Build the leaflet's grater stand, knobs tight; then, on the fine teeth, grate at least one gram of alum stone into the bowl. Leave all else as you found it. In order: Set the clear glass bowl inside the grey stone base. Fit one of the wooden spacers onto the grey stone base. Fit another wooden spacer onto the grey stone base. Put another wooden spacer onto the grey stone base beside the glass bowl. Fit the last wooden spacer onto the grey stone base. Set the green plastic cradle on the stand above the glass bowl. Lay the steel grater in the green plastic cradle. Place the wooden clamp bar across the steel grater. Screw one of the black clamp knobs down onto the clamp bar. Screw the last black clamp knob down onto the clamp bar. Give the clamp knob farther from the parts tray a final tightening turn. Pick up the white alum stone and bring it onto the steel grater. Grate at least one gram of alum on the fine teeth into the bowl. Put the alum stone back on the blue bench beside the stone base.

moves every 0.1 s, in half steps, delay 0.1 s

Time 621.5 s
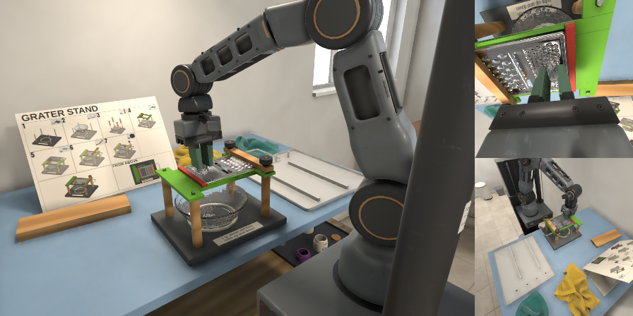C521 R478570419507599492418501442017e542492381

hold
hold
hold
R527518517498500502500
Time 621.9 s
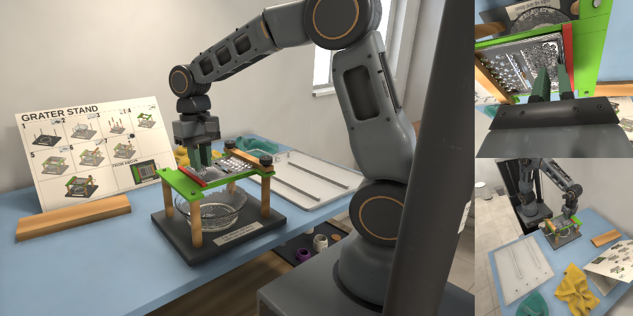C521 R478570419507599492418501442016e542493381

R547518530500500502500
R517516511
R475518481
R492518494
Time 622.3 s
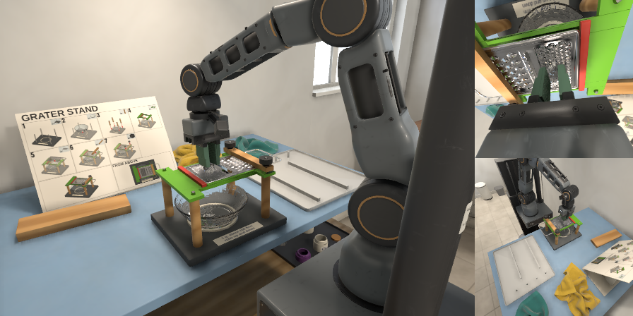C521 R483570422505600492419499442017e544492380

R529518518
R512518507
R475518481
R488518491
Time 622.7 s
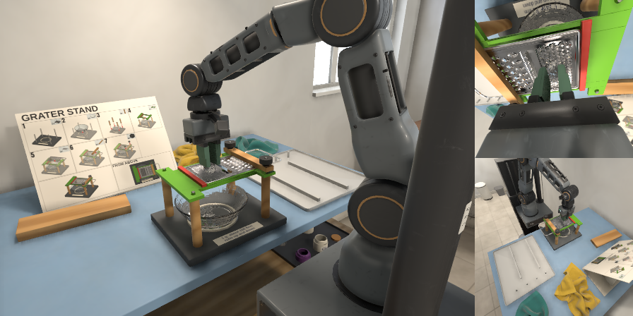C521 R483571422505600492418499442017e545492380

R527518517
R512518507
R475516481
R490516492
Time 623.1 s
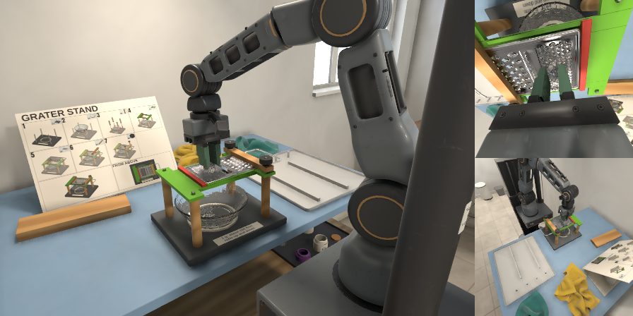C521 R483571422505600492418500442017e544492380

R527518517
R512518507
R475518481
R490516492
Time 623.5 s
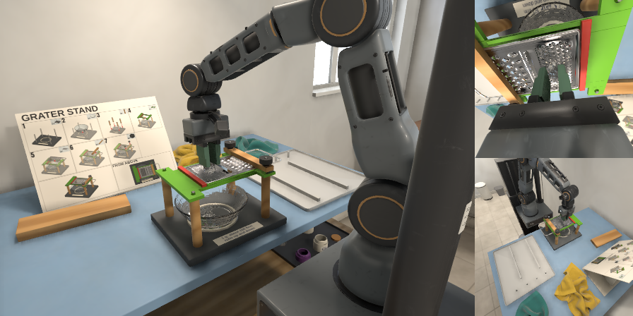C521 R483571422505600492418500442017e544492380

R527518517
R512518507
R475516481
R490516492
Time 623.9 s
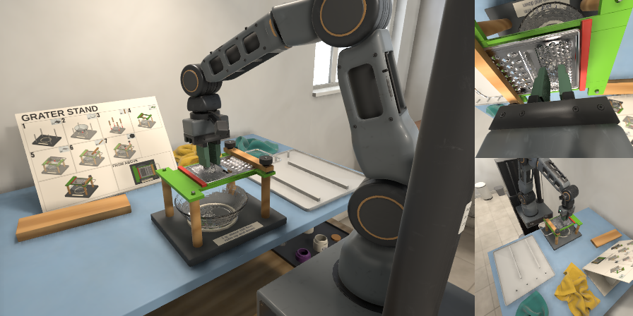C521 R483571422505600492418500442017e544492380

R527518517
R512518507
R475518481
R490518492
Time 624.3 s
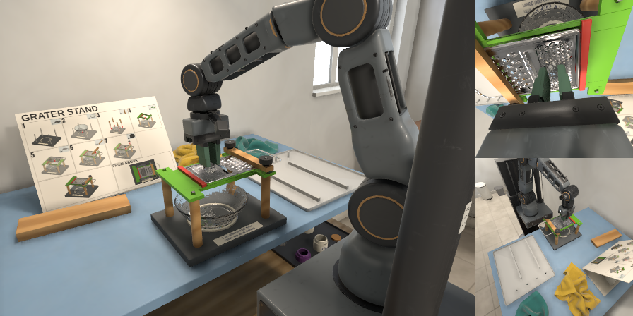C521 R483571422505600492418499442017e545492380

R527518517
R512518507
R475516481
R490516492
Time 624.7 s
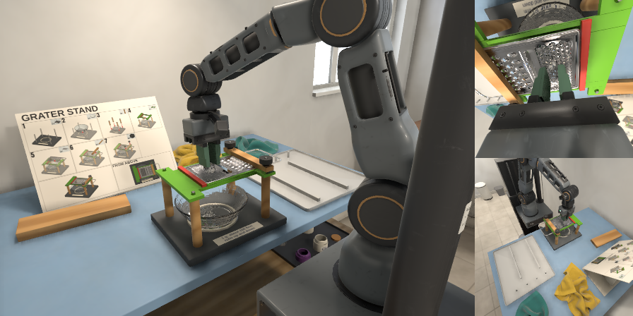C521 R483571422505600492418499442017e544492380

R527518517
R512518507
R475518481
R490518492
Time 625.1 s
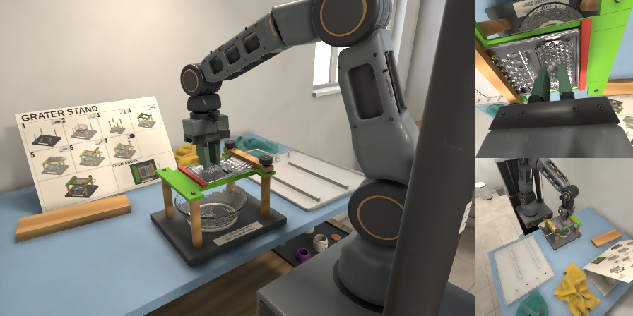C521 R483571422505600492418500442017e544492380

R527518517
R512518507
R475518481
R490516492
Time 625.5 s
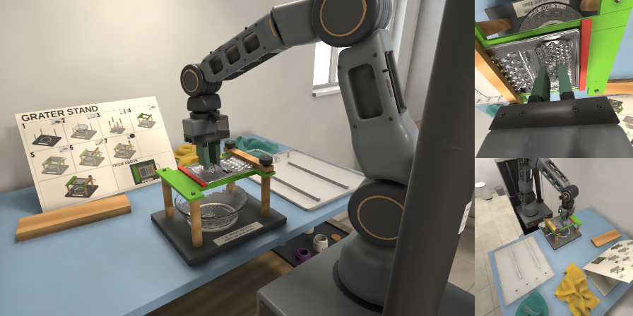C521 R483571422505600492418500442017e544492380

R527518517
R512518507
R475516481
R490516492
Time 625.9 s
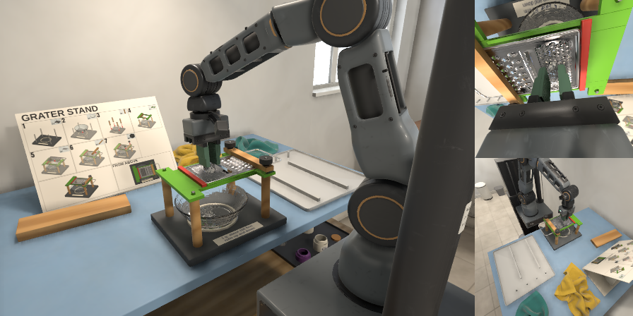C521 R483571422505600492418499442017e544492380

R527518517
R512518507
R475518481
R492518492
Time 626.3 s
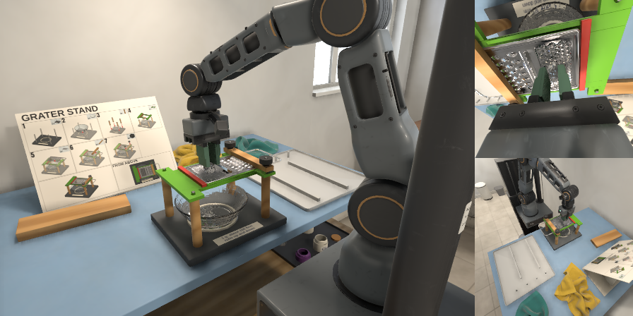C521 R483570422505600492419499442017e544492380

R527518517
R512518507
R475518481
R490518492
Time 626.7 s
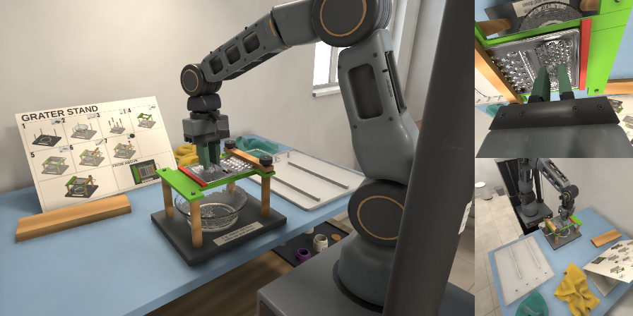C521 R483570422505600492418500442017e544492380

R527518517
R512516505
R471516477
R461516470
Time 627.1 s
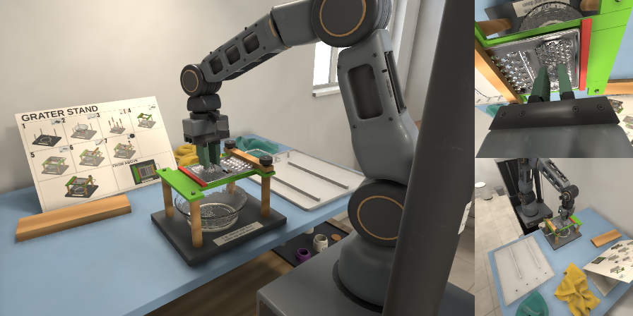C521 R483571422505600492418500442017e544492380

hold
R496518496
hold
hold
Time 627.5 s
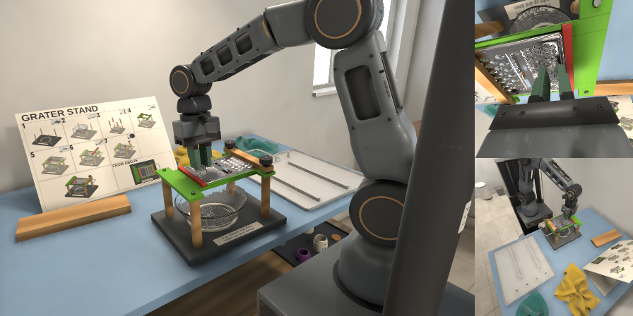C521 R478571419506600493418500442017e542492380

hold
R527516517494500498500
R548516532
R517516511496500498500
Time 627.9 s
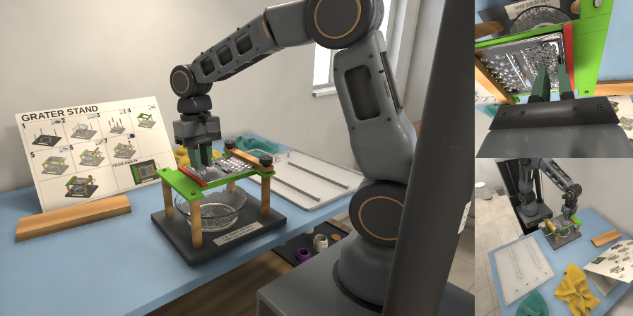C521 R479571420506599492419500442017e543492380

R475516481
R490518492
R529518518
R512518507
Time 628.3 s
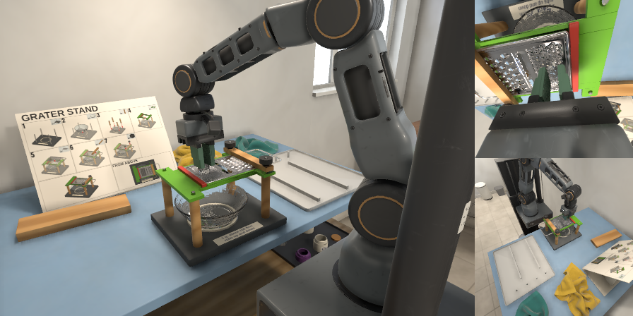C521 R480570420506599491418500442017e543492381

R473518481
R490516492
R529518518
R512518507
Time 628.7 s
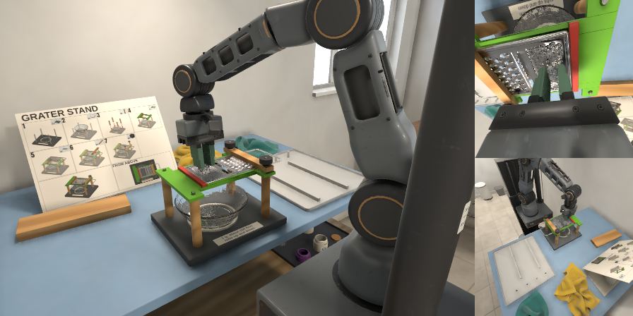C521 R480570420506599491418500442017e543492381

R475516481
R490516492
R527518517
R512518507
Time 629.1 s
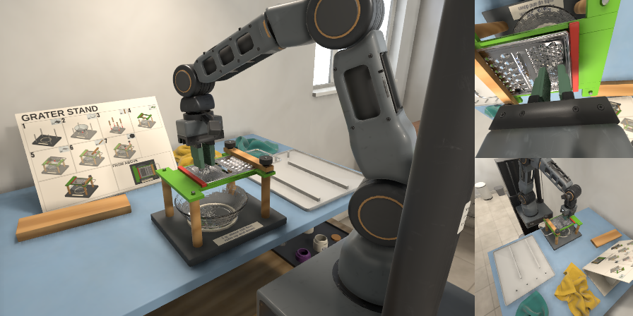C521 R480570420506599491418500442017e543492381

R475516481
R490516492
R527518517
R512516507
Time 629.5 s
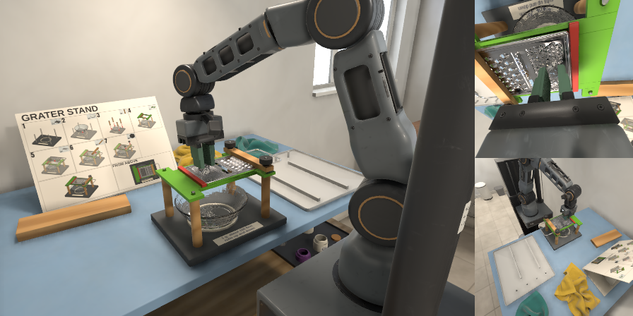C521 R480570420506599491418500442017e543492381

R475516481
R490516492
R529518518
R514516507
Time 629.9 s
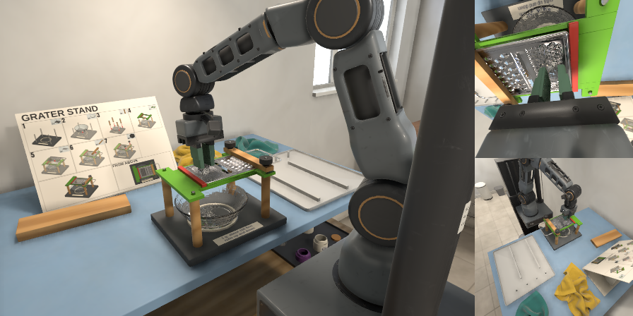C521 R480570420506599491418500442017e543492381

R475516481
R490516494
R527518517
R512518507
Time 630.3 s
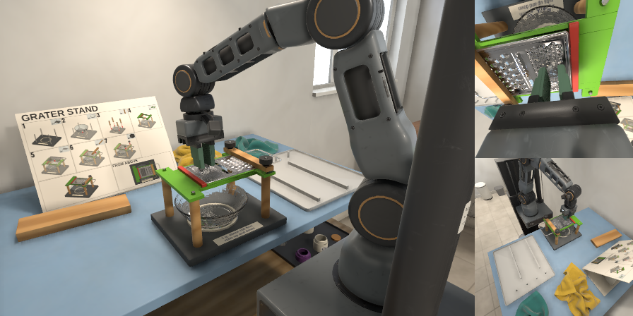C521 R480570420506599491418500442017e543492381

R475518481
R490516492
R529518518
R512518507
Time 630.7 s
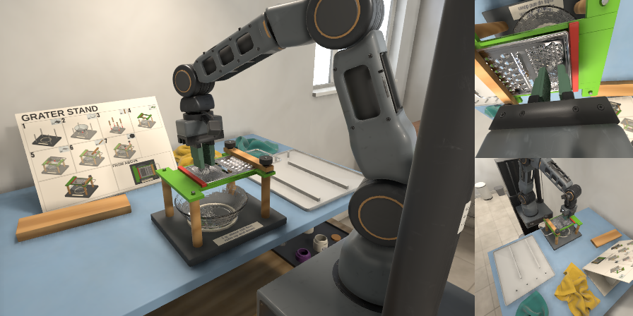C521 R480570420507599491418500442016e543492381

R475518481
R490518492
R529518518
R512516507
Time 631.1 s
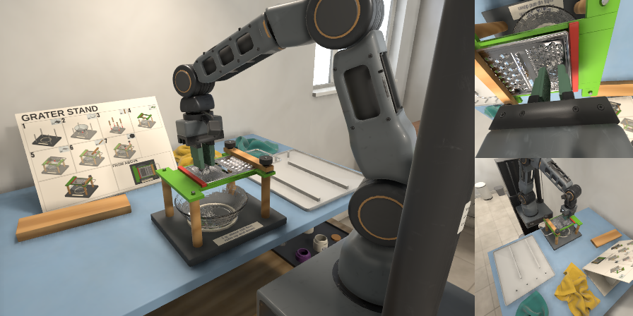C521 R480571420506599491418500442017e543492381

R473516481
R490516494
R529518518
R512516507
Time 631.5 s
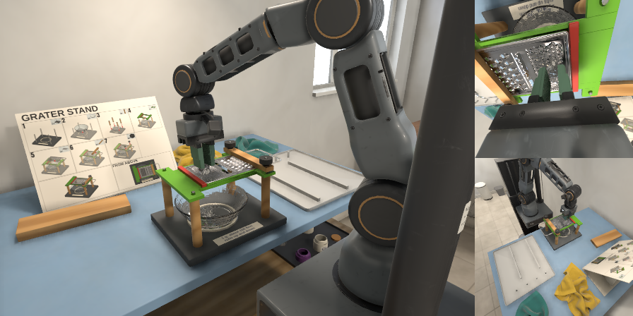C521 R480570420506599491418500442017e543492381

R473516481
R490516492
R529518518
R514516507
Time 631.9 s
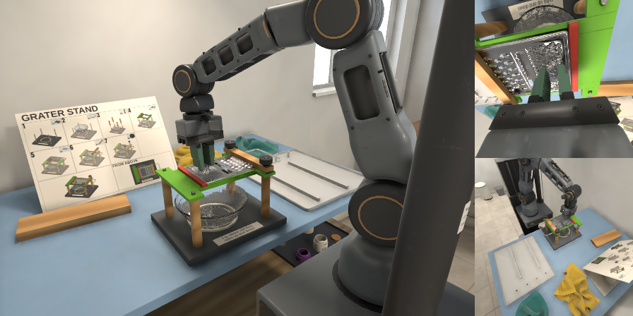C521 R480570420506599491418500442017e543492381

R475516481
R490516492
R529518519
R512518507
